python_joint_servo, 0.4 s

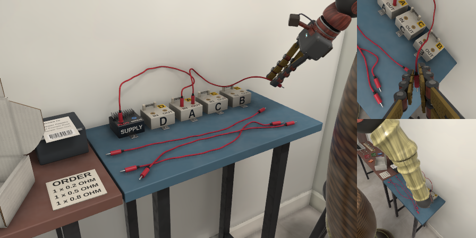R joints 45 12 85 62 93 29 3, 507 -290 872, 57 10 -81, 59 -74 32, 9. Torso joints 392. Camera 29 509 1179, 67 -59 -44, -66 -75 -1
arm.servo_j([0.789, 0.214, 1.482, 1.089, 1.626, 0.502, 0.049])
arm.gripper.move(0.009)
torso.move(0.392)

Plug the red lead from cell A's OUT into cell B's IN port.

arm.servo_j([0.826, 0.325, 1.477, 1.110, 2.073, 0.899, -0.117])
arm.gripper.move(0.000)
